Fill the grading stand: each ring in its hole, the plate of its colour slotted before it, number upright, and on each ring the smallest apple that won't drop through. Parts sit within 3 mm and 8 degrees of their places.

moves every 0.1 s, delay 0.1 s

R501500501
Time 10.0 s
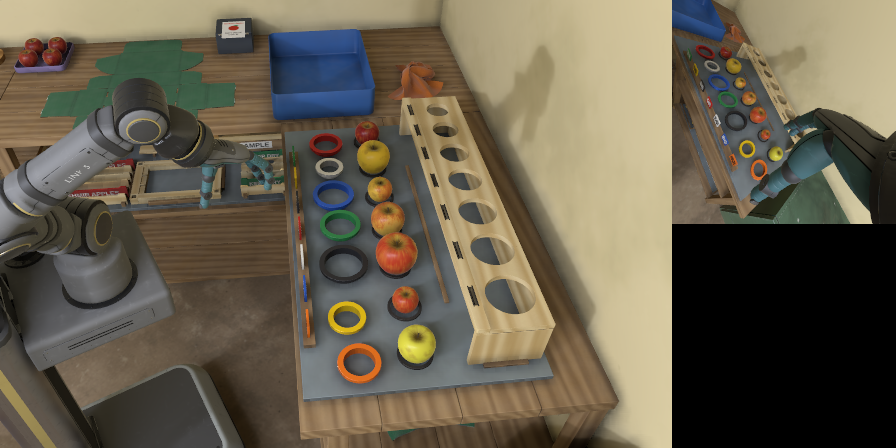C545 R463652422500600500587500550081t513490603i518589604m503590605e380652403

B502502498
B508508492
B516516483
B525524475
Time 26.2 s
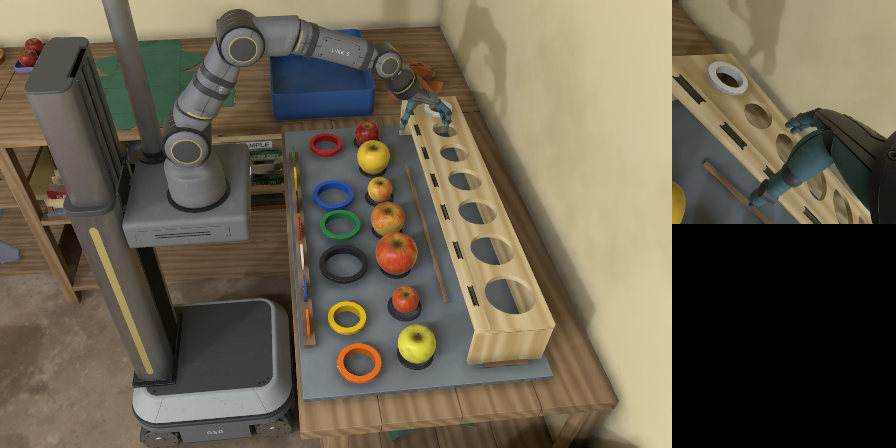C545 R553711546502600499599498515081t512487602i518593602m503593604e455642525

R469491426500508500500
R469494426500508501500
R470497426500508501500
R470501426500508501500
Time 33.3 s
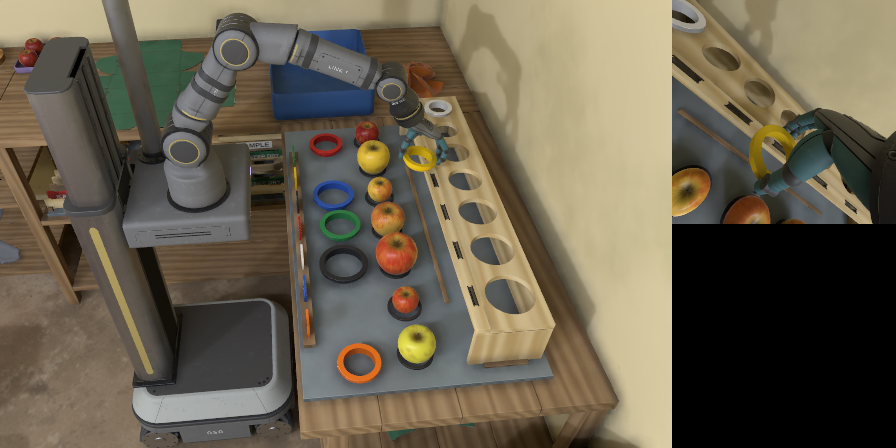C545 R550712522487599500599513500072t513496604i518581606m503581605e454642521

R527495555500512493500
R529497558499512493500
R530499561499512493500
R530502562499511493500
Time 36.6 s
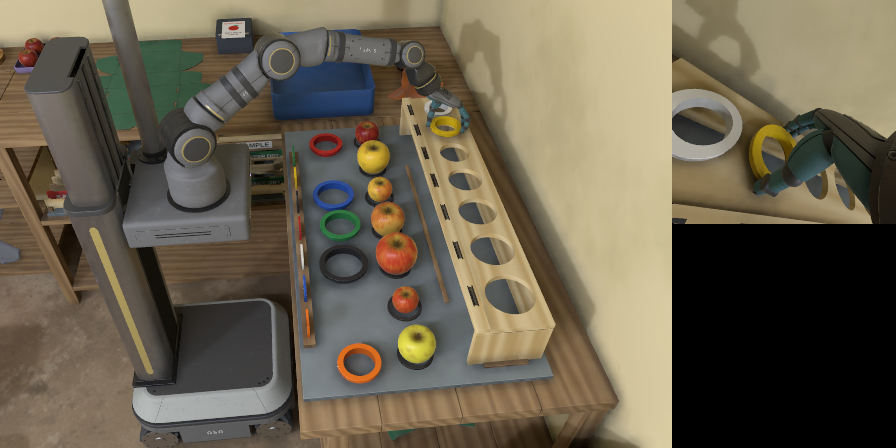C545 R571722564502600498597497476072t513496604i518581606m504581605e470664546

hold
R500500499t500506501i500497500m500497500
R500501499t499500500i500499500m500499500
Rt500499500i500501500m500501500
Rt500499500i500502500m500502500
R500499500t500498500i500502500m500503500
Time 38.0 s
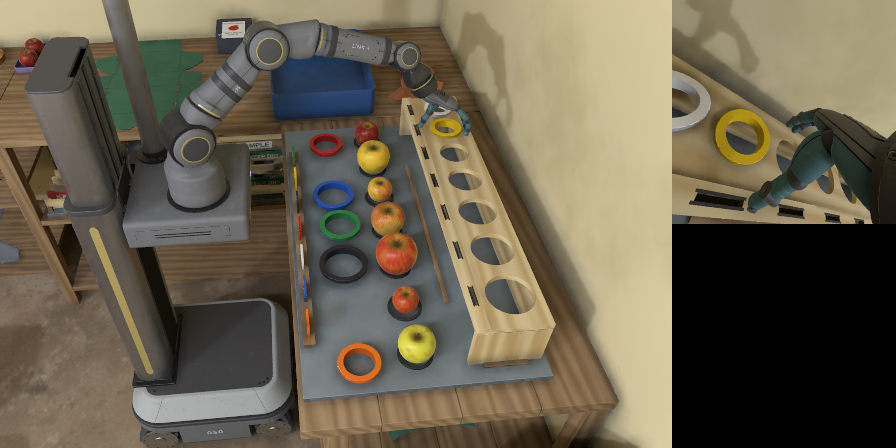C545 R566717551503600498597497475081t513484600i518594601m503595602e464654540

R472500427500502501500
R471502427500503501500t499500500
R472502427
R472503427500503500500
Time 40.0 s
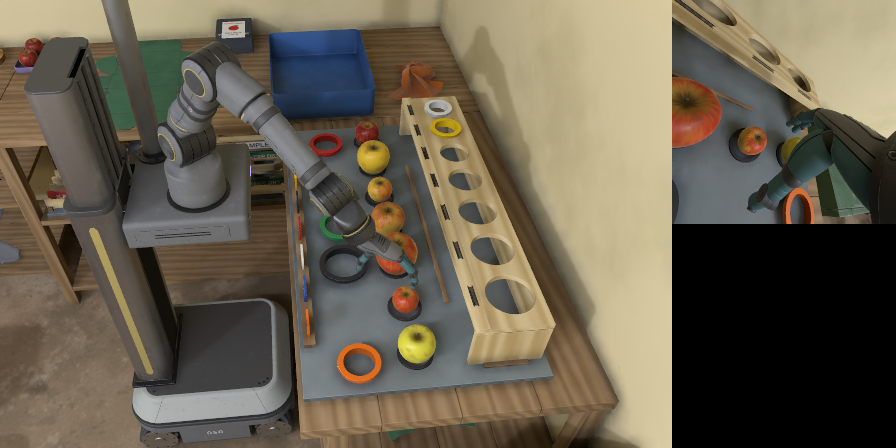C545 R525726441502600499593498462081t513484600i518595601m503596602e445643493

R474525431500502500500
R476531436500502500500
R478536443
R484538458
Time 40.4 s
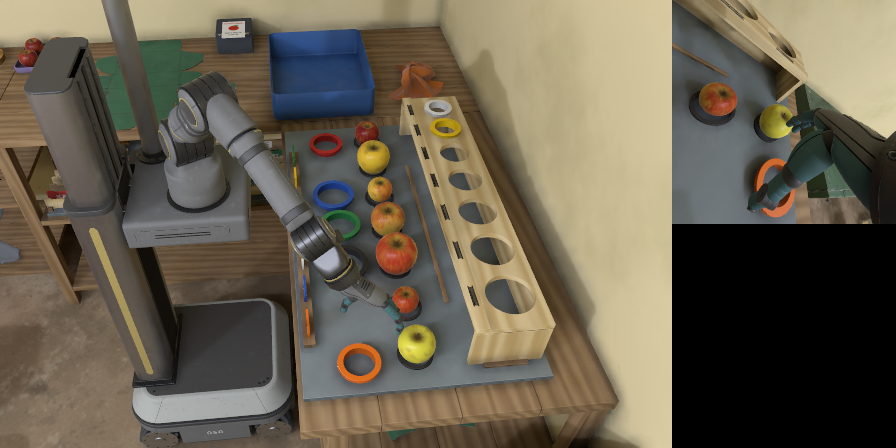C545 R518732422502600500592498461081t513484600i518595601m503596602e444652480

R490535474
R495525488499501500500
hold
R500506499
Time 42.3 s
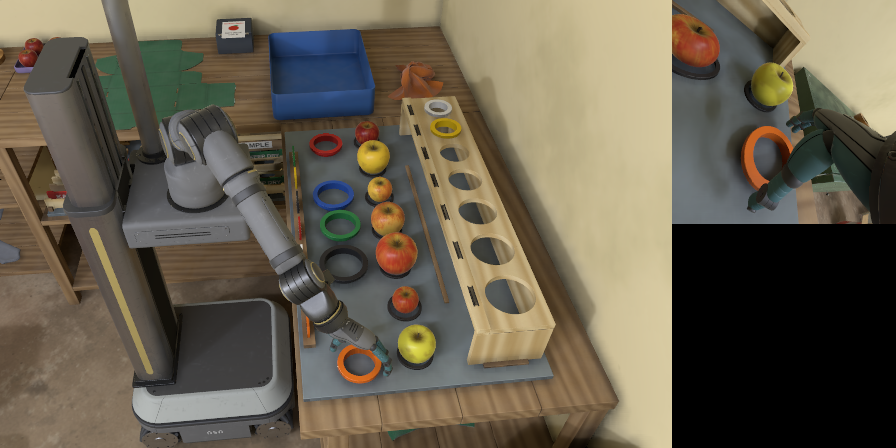C545 R513746409501600499591498459081t513484600i518595601m503596602e444661471

R499511500i500494503m500495503
Rt500506502i500492503m500495501
Ri500494502m500494501
Ri500495501m500495500
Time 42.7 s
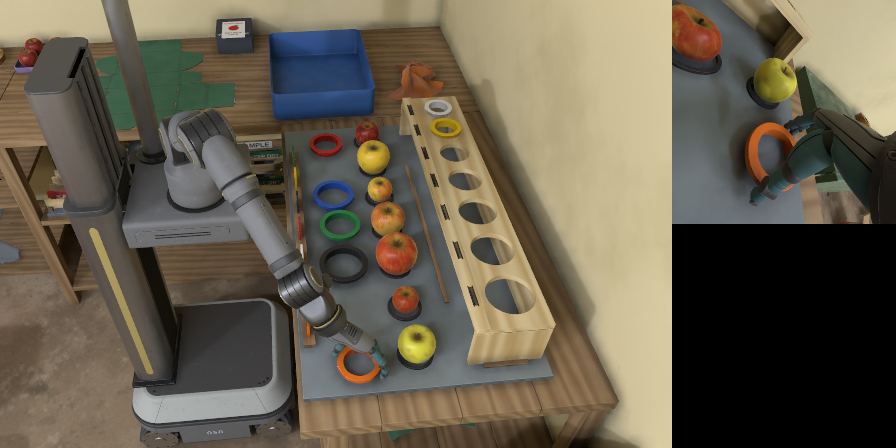C545 R512749409502600499591497459081t512490603i518588605m503590605e444662469

Rt500498499i500501500m500495500
Ri500501500m500495500
Rm500495500
Rm500495500
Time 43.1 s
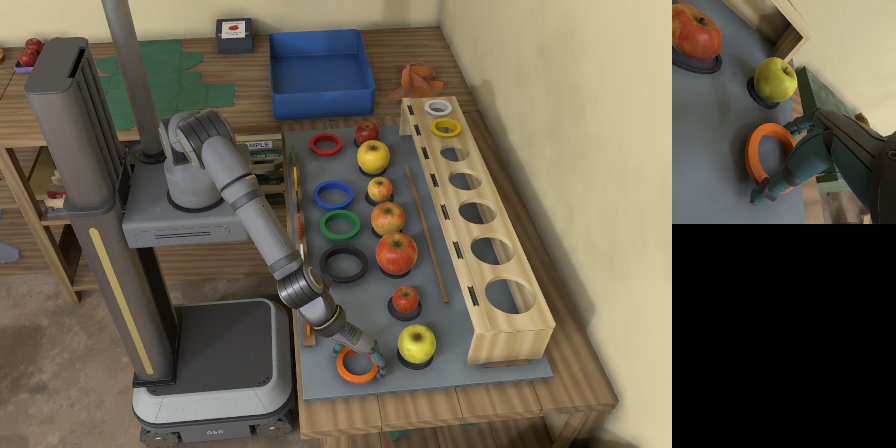C545 R512749409503600499591497459081t512489603i518586605m504584605e444662469

Rt500505502i500496501
Rt500510503i500493501m500496500
Rt500515504i500491501m500495500
Rt500515504i500493501m500494500
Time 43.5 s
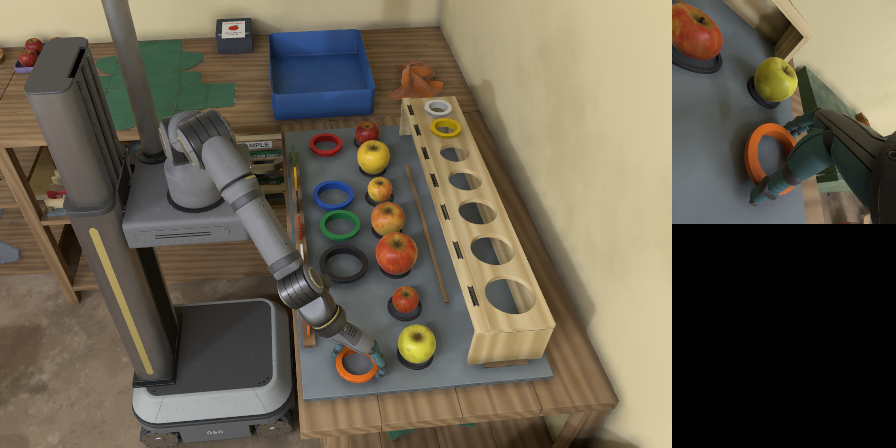C545 R512749409502600499591497459081t513489603i518583606m503581605e444662469

hold
hold
R503485505
R506470512501501500500
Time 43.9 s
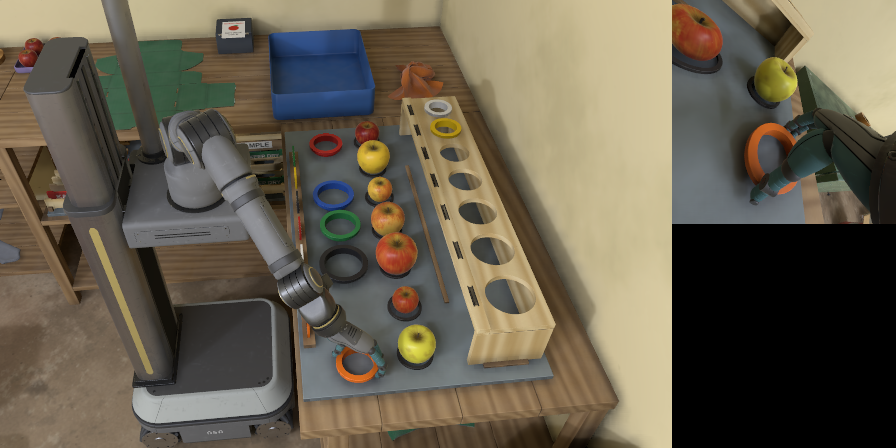C545 R512749409502600499591498459080t513489603i518583606m503581605e444662469

R513457526501501501500
R519451539501502503500
R525452550502502504500
R528453557503502506500
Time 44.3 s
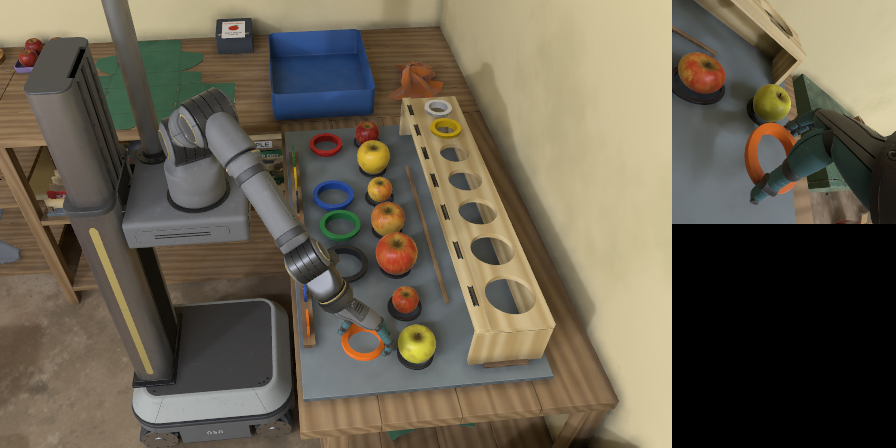C545 R516737416501600500591499458080t513490603i518583606m503582605e445655476

R529456560503502506500
R530459561504502507500
R531461562504502507500
R531463563504503508500
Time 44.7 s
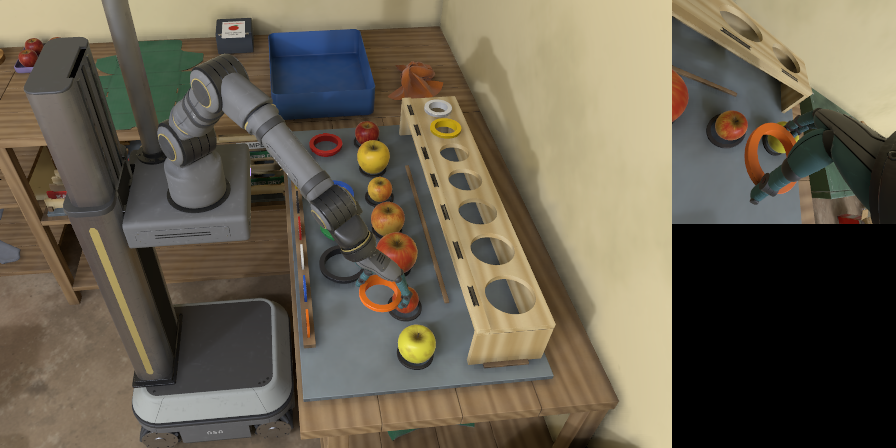C545 R524724435495600503590506456080t513490603i518583606m503582605e449647490

R532465564503503507500
R532468566503503506500t499513503i499493501m501493500
R533472567503503505500
R533476568502503504500
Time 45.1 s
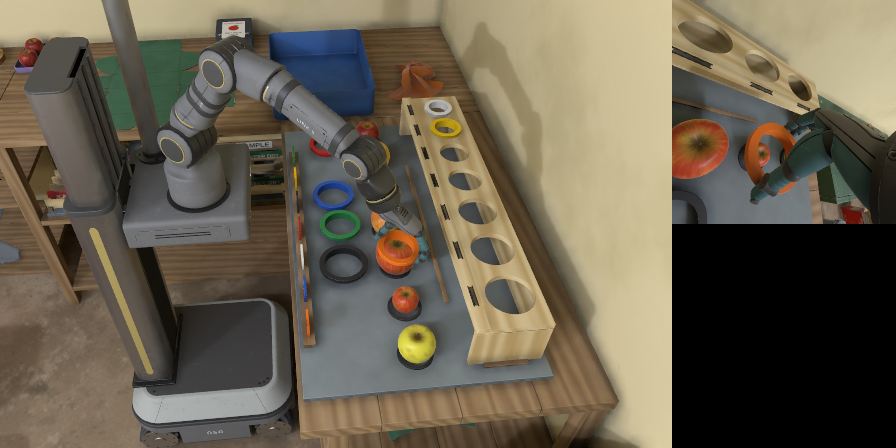C545 R534713454488599507588514454080t513490603i518583606m504582605e452643501

R533481569
R533486570500503501500
R533491571499503498500
R533496571499503497500
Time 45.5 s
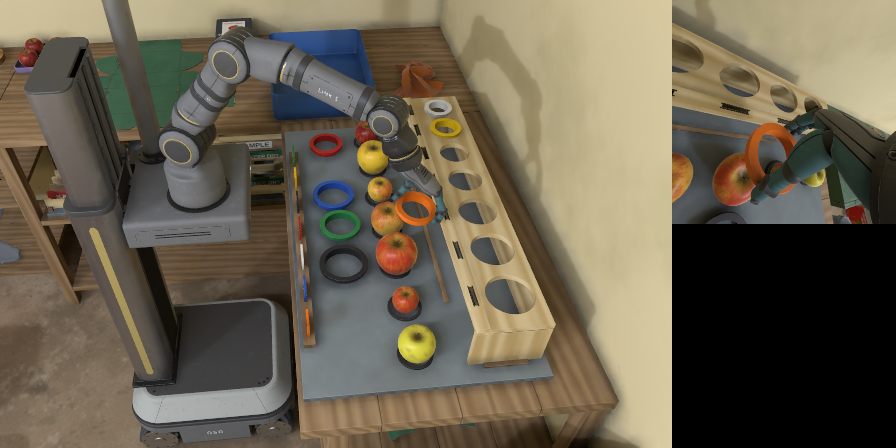C545 R544707475485599508586517451080t512490603i518583606m504582605e455643509

R533500572498503495500
R533503572497503494500
R533506572496503493500
R533509572495502492500
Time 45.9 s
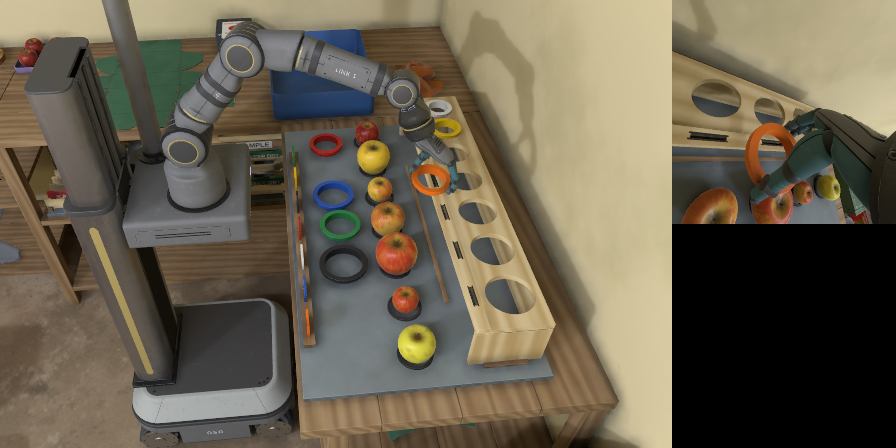C545 R554707497490599506585512448080t512490603i518583606m504582605e458645517

R533511571495502492500
R532512571496502493500
R532512569497502494500
R530512567497502495500
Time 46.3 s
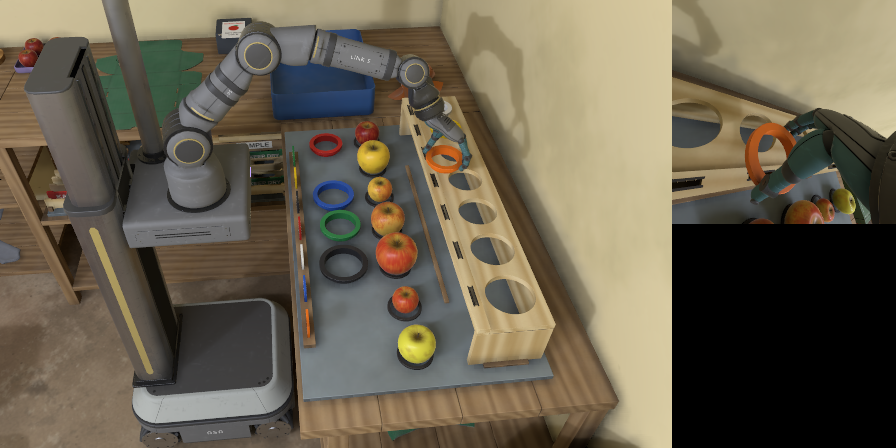C545 R564711519498600501584503446080t512490603i518583606m504582605e463649527

R527513559
R522515549499501497500
R515517533
R509519519500501499500t500512503m500493500
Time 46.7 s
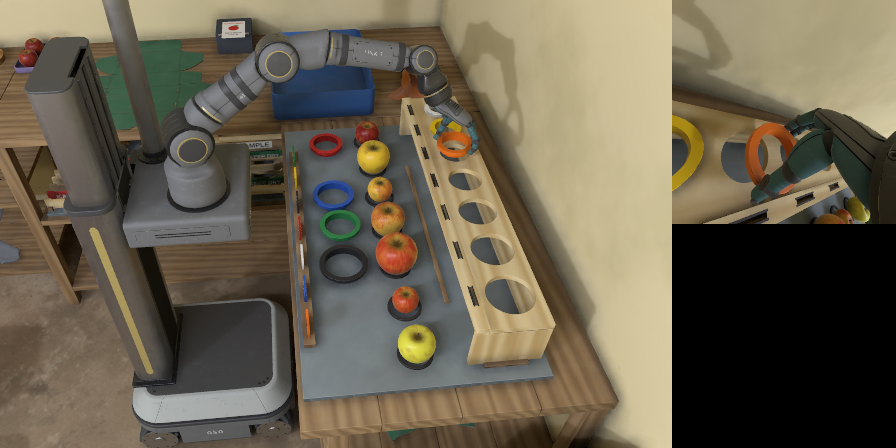C545 R572714535501600499583499444080t512490603i518583606m504582605e471660536

R504514508
hold
R500503500
hold
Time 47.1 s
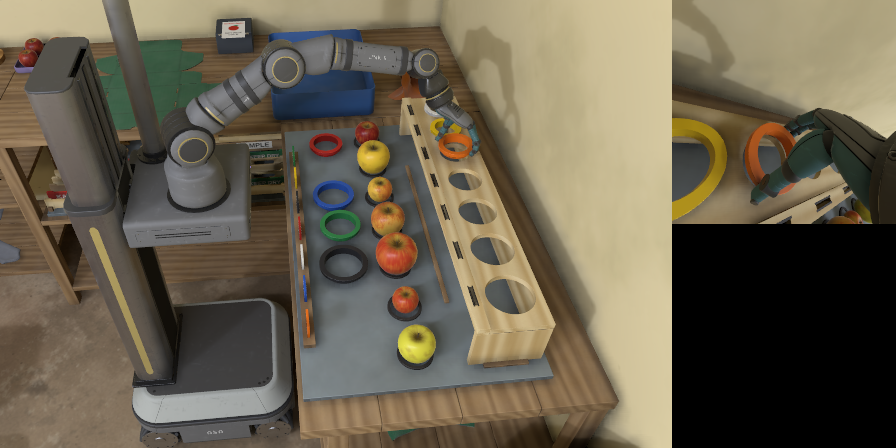C545 R574719540502600499583498444080t512490603i518582606m504581605e473665539

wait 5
R500499498
hold
hold
R500500499499500501500
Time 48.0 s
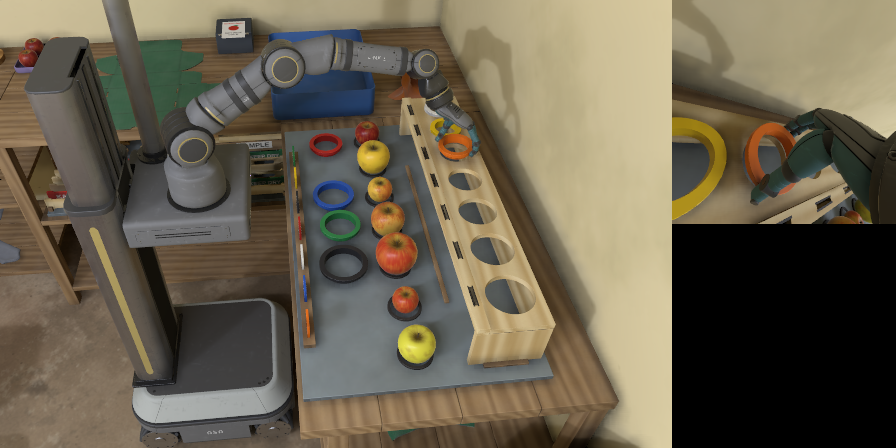C545 R574719540502600499583498444080t512490603i518582606m504581605e473664539

R500502500498500503500
R500504500498500504500
R500506500
R500506499
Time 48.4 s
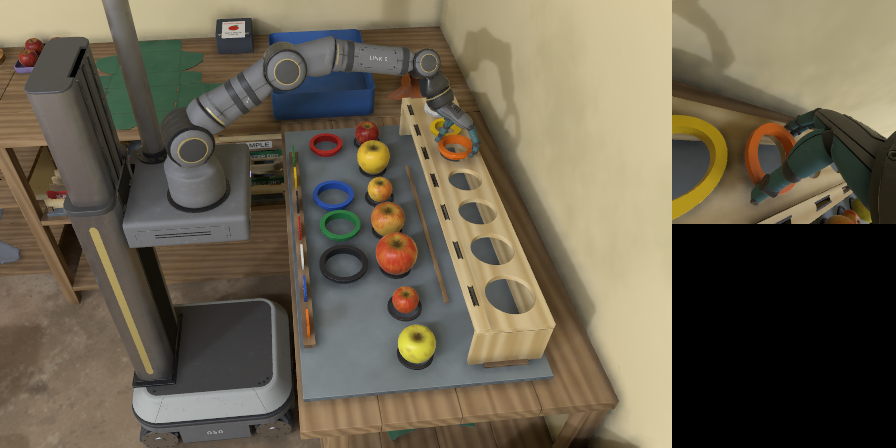C545 R574720540499600497583499444080t512490603i518582606m504581605e474666539

R500506499t501511503
R500505499
hold
hold
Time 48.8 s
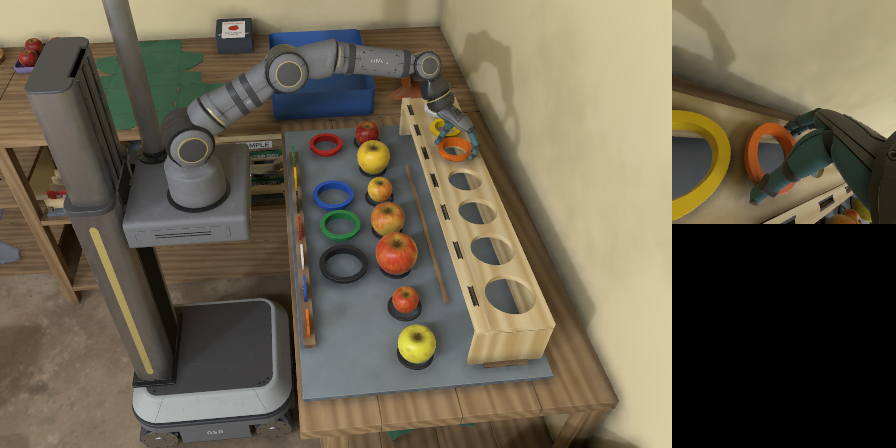C545 R574722540498600497583500444080t513489603i518582606m504581605e475667539

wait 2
R500500499t500506502i500497501m500497501
Rt499500500i500499500m500499500
Rt500499500i500501500m500501500
Rt500499500i500502500m500502500
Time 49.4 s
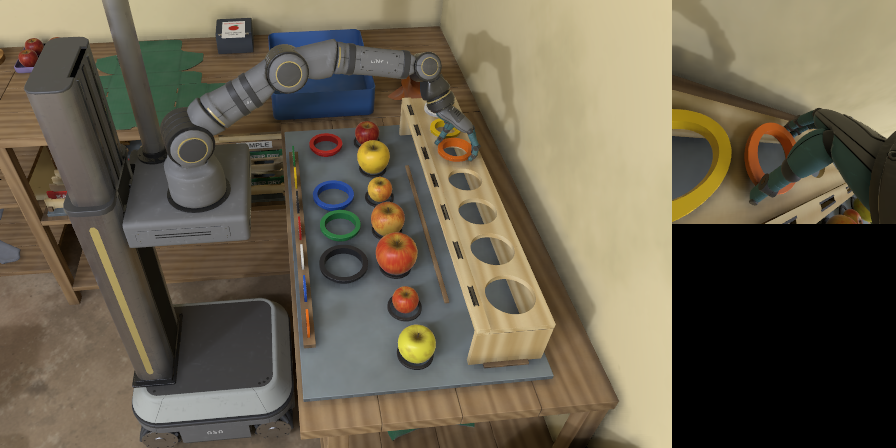C545 R574722540498600497583500444081t513489603i518583606m503582605e475667539

R499499499t500499500i500503500m500503500
R498496500t500498499i500502500m500503500
R494488502500499500500t500492496i500508496m500512497
R488481506500497500500t499490495i500512494m500515495
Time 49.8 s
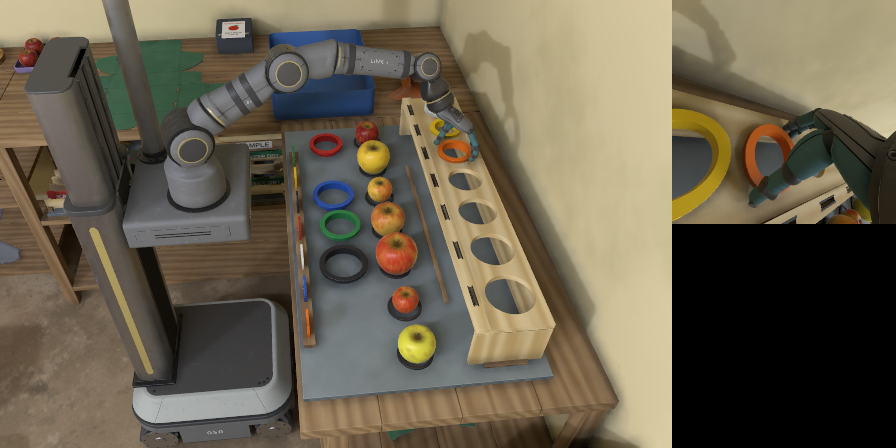C545 R574722540498600497583500444081t513487602i518586605m503584605e474667539

R477480511500495500500t499494496i500511494m500512495
R468485516500494500500t500499499i500510495
R459492521501492500500t500502500i500507496
R453497524501491500500
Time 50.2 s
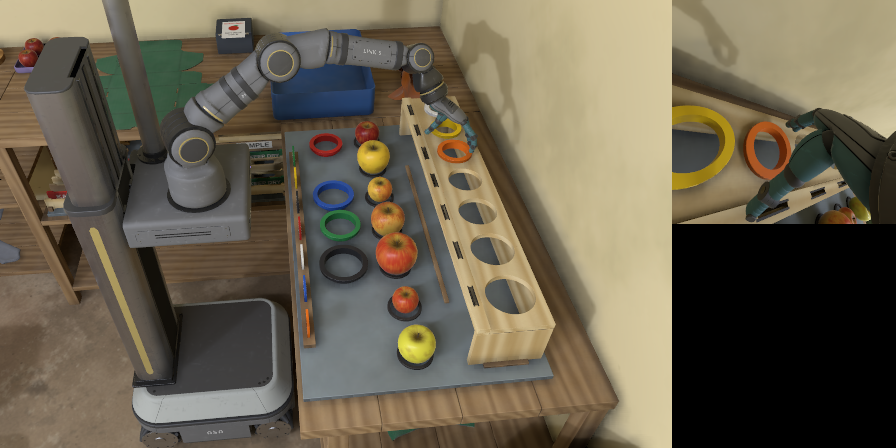C545 R569717543499600497585500447081t512479598i518595602m503598600e469660540

R447500527501489500500t500500499i500504497
R443503528500487500500i500504497
R438506531500485500500
R434509533501483500500
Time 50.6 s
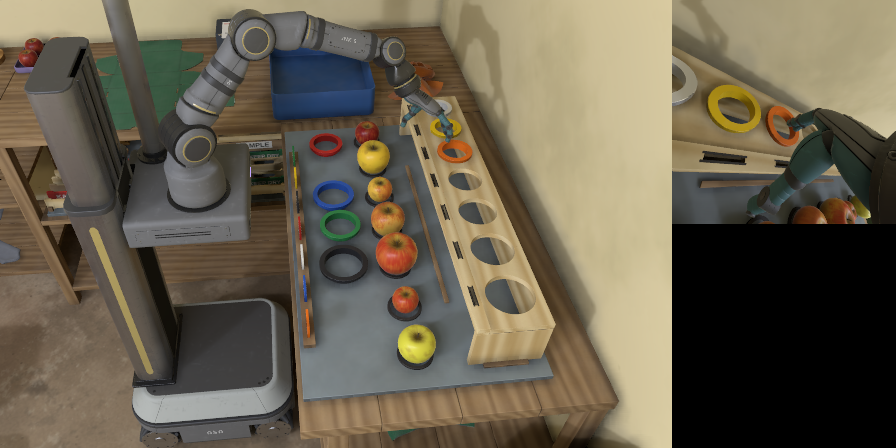C545 R554716551500600497590499456081t513481598i518597601m503598600e456648541

R431511534501482500500
R430514534501482500500
R430517535501482500500
R431520535501482500500i500503498
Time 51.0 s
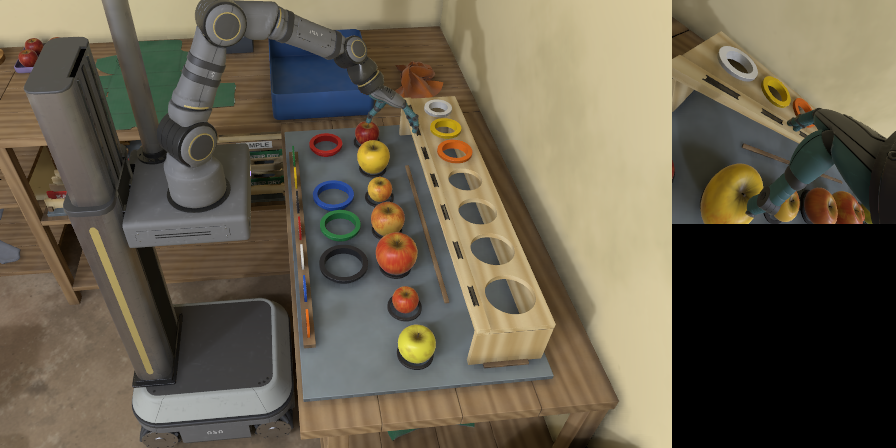C545 R533719561501600498596498474081t513481598i518597601m503599600e442639538

R432524534501482500500
R434527533501483500500
R439531531501484500500
R445535528501486500500
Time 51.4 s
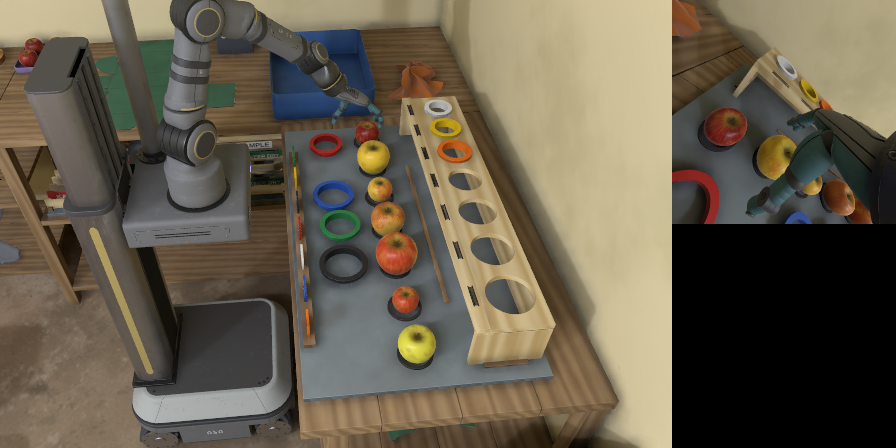C545 R512726572502600499600498492081t513481598i517597601m503599600e432635534

R456538522501488500500
R467539516500490501500
R479537510500493501500
R488534505500495501500
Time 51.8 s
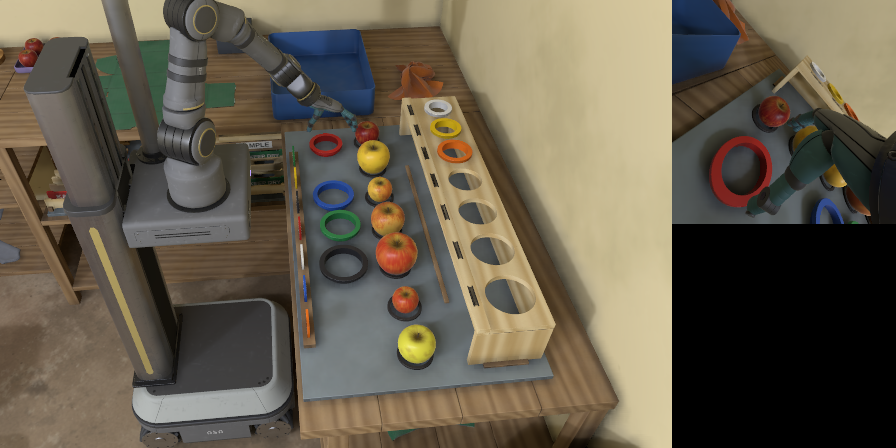C545 R497737580503600500600497506081t513481598i517597601m503599600e430635536

R495524502
hold
R500505499
hold
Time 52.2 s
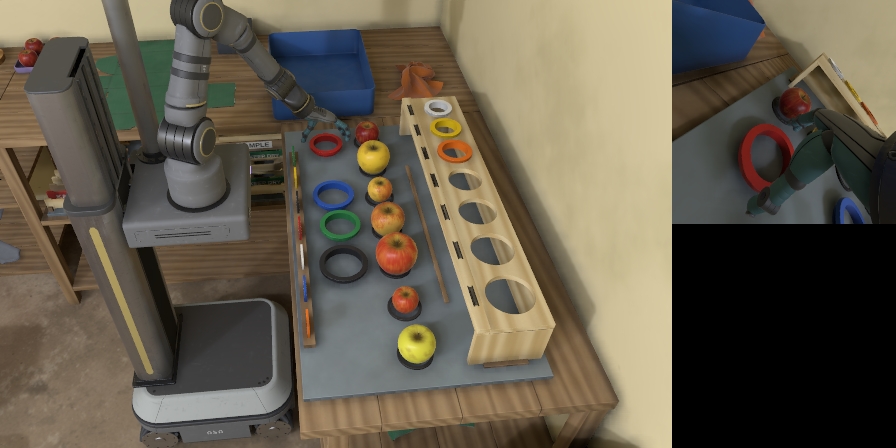C545 R494746581502600500599498510081t513481598i517597601m503599600e432638543

hold
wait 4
R502499499
hold
hold
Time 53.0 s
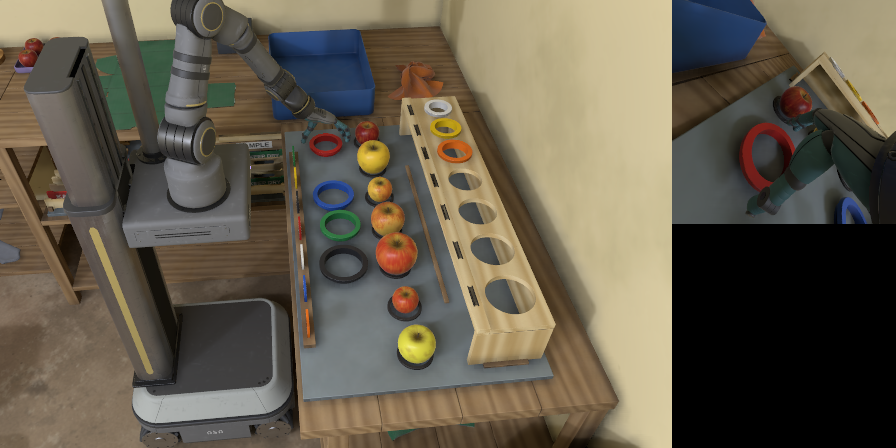C545 R494746581502600500599498510081t513481598i517597600m503599600e432638543

hold
hold
R501506500t500504503i500487505m500495503
R501511500501501499500
R501512500t500504502
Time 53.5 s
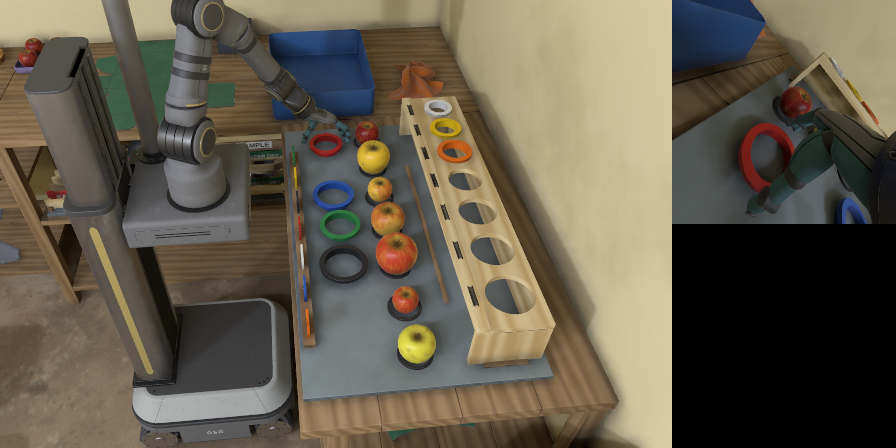C545 R495747581502600500599498510081t513482599i517591604m503597601e432638543

Rt500504502m500495503
R500504500500500500500t500504502i500504499m500495503
Rt500503501m500495502
Rm500495501
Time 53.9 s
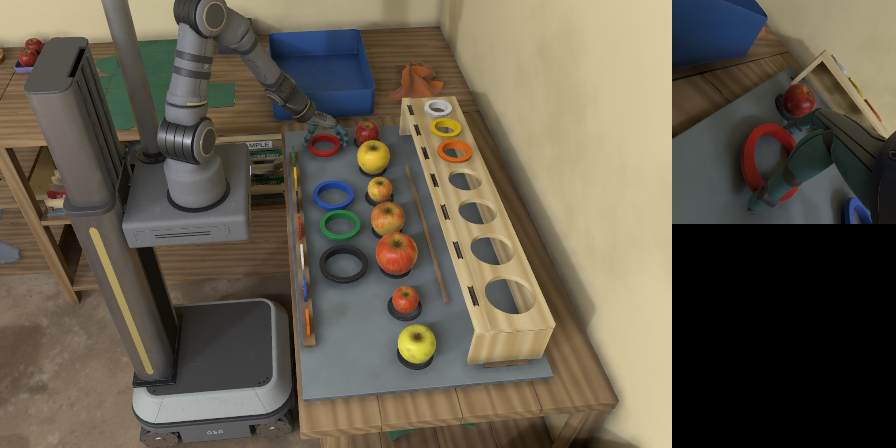C545 R495749581503600501599497510081t512483601i517585605m503591605e433639546

Rm500495500
Rm500495500
R501499499m500495500
Rm500495500
Rt500503501i500498501m500499500
